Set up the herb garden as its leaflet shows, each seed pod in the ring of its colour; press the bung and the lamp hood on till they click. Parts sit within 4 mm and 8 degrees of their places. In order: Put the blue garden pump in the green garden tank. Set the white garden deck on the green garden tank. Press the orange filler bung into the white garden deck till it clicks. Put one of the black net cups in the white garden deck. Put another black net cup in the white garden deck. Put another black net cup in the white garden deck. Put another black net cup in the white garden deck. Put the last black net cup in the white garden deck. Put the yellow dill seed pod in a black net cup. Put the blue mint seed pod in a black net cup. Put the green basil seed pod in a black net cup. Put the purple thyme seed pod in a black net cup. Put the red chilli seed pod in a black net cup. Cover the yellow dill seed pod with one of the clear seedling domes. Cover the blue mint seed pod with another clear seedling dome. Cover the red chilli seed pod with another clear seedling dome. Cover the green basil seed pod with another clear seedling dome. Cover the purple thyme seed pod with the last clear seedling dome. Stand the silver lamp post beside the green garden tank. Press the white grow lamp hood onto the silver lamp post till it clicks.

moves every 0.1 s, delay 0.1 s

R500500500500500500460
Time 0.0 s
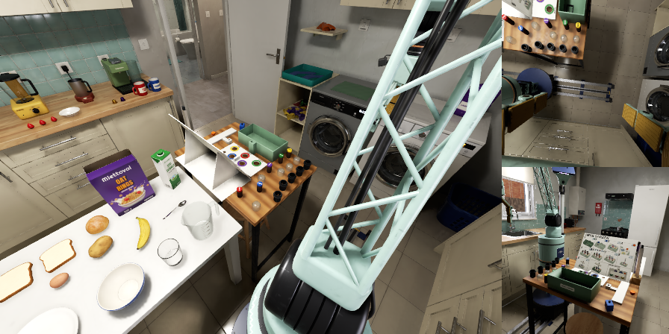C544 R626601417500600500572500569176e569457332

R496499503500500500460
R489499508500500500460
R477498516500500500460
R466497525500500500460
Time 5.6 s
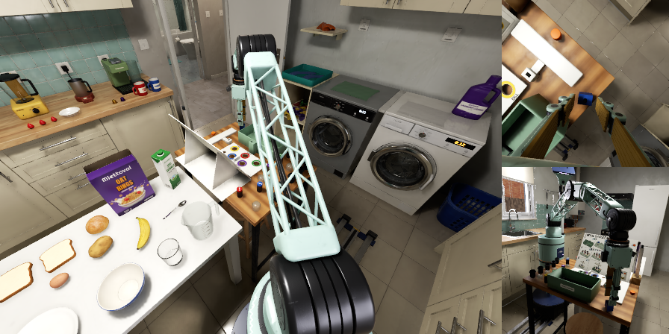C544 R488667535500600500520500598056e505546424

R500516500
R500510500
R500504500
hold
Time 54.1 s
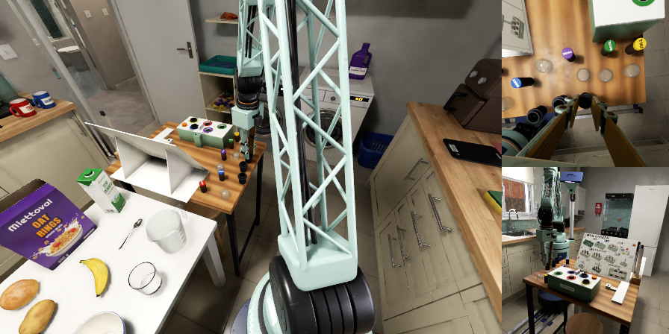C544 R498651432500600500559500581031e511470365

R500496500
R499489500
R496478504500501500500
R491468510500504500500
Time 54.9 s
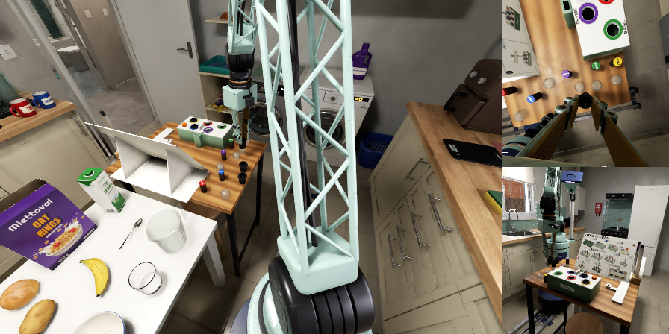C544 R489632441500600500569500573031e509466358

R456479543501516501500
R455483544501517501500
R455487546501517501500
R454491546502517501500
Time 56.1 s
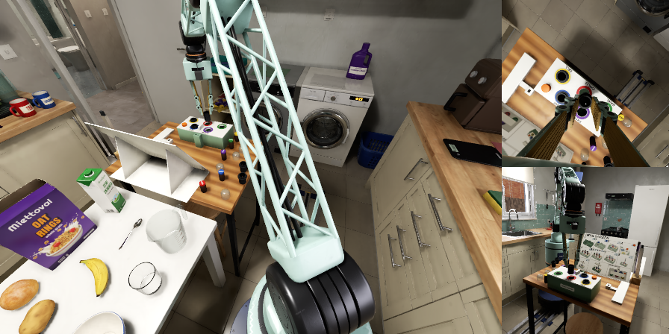C544 R442625489501600498599499516031e482497388

R499508501
hold
hold
R500501500
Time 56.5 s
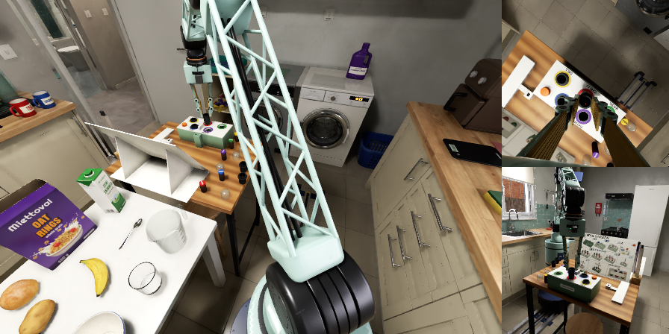C544 R441628490500600500599500515031e482498388

R500501500
hold
hold
R500501500
R500503500
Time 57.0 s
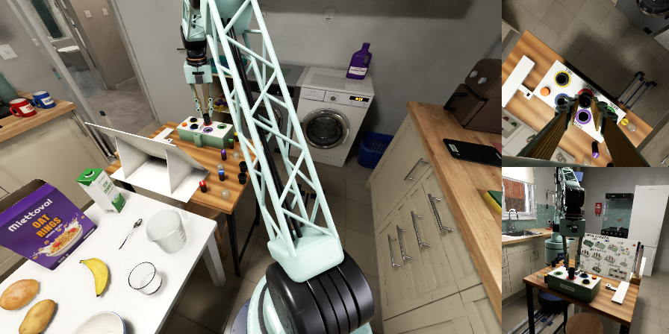C544 R441628489500600500599500515031e482498388

R500504500
R500505500
R500505500
R500507500
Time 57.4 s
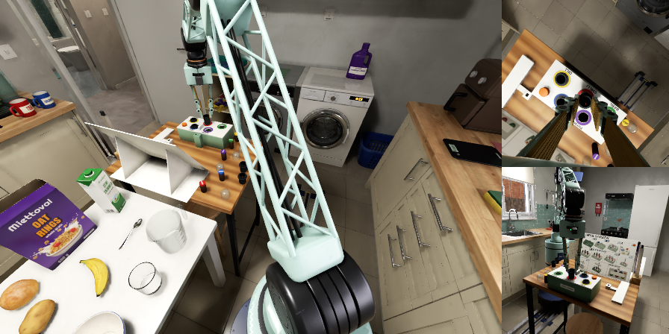C544 R441630489500600500599500515031e482498389

R500510500
R500514500
R499515500
R499514500
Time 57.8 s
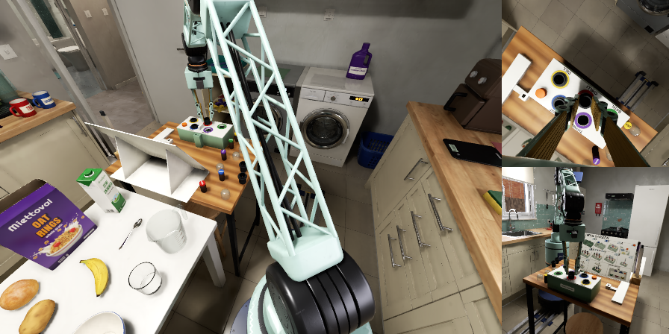C544 R441635489500600500599500515031e482500390

R500510500
R501506500
R500503500
R500502500
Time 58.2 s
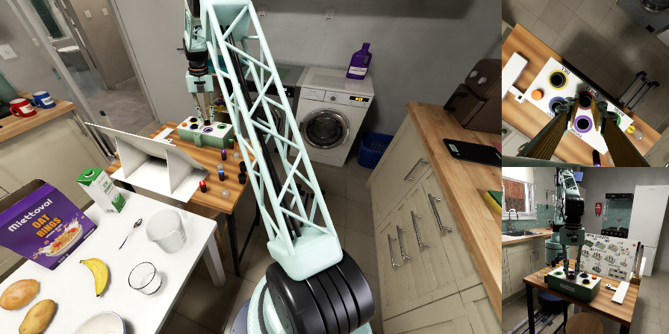C544 R441638490500600500599500515031e481502391

hold
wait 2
R500500500500500500514
hold
hold
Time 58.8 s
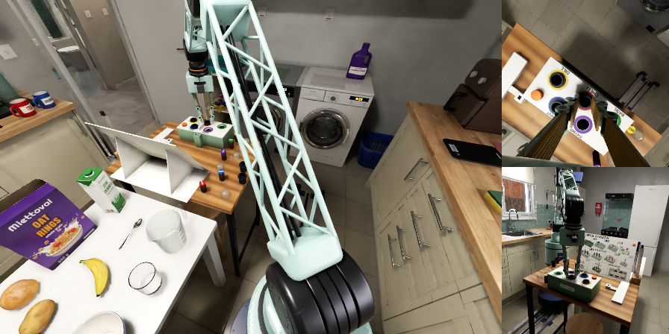C544 R441639489500600500599500515031e481502391

hold
hold
hold
R500496500
R500488500
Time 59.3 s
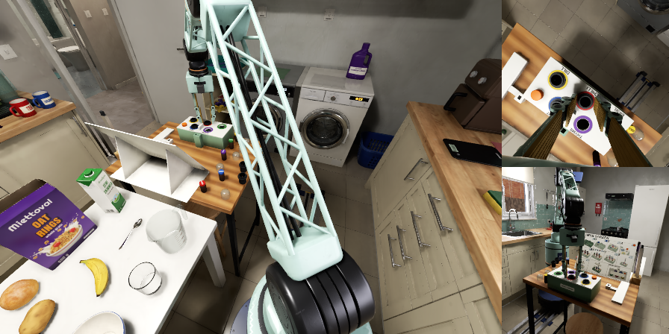C544 R441639489500600500599500515046e481502391

R500478499
R500470499
R506469492
R515476479
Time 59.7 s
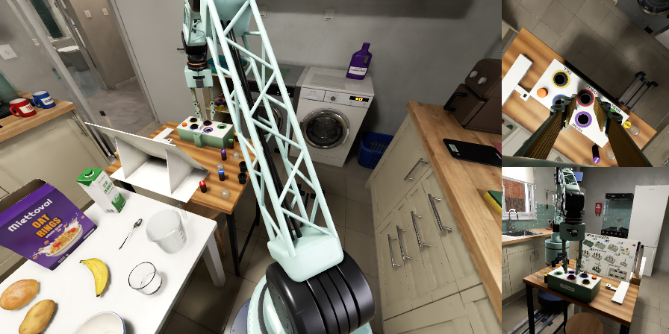C544 R441630489499600500599500515046e482498389

R525484465
R533491454
R538496447
R540500445
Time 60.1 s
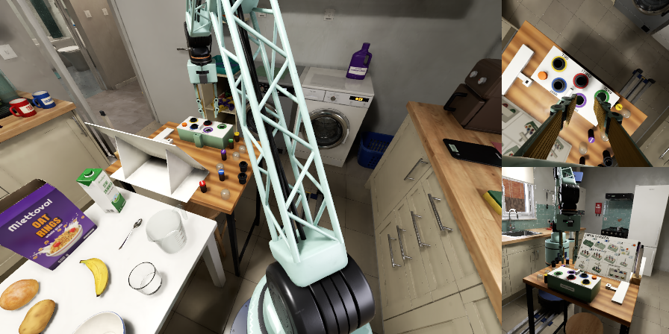C544 R450623476499600501599501516046e489484377

R539502445
R539505446
R539508446
R539511446
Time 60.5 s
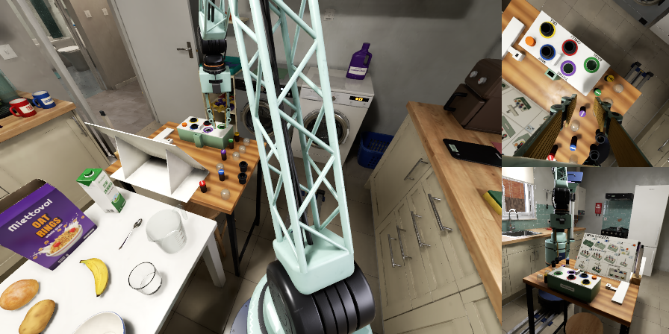C544 R467624452498600502599501515046e499469361

R538514447
R537517449
R533521453
R528524460
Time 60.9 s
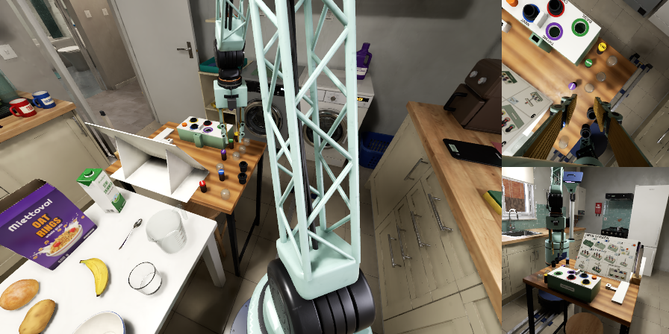C544 R483630430498600502599501515046e507461349

R521526472
R512527484
R505523493
R502516498
